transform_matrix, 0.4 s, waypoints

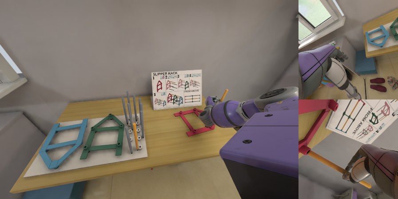R 334 -745 143, -29 -96 -1, 96 -29 5, 1, tips 15 36 125, 16 58 126, 7 45 63, -10 43 56. L 295 456 366, 0 0 -100, -100 0 0, 96, tips 15 12 123, 21 -106 124, 4 -106 125, -13 -107 122. Base. Head -34 38. Camera 140 -48 590, 65 -44 -62, -56 -83 0
right matrix: 0.047 0.957 -0.285 0.334 -0.003 -0.285 -0.958 -0.745 -0.999 0.046 -0.010 0.143; gripper: 0.001; thumb: 0.015 0.036 0.125; index: 0.016 0.058 0.126; middle: 0.007 0.045 0.063; ring: -0.010 0.043 0.056
left matrix: -0.001 -1.000 0.003 0.295 -1.000 0.001 -0.003 0.456 0.003 -0.003 -1.000 0.366; gripper: 0.096; thumb: 0.015 0.012 0.123; index: 0.021 -0.106 0.124; middle: 0.004 -0.106 0.125; ring: -0.013 -0.107 0.122
base: 0.000 0.000 0.000
head: -0.593 0.663

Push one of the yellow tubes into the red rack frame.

right matrix: 0.046 0.957 -0.285 0.335 -0.004 -0.285 -0.958 -0.745 -0.999 0.046 -0.010 0.144; gripper: 0.005; thumb: 0.015 0.033 0.125; index: 0.016 0.061 0.126; ring: -0.010 0.044 0.056
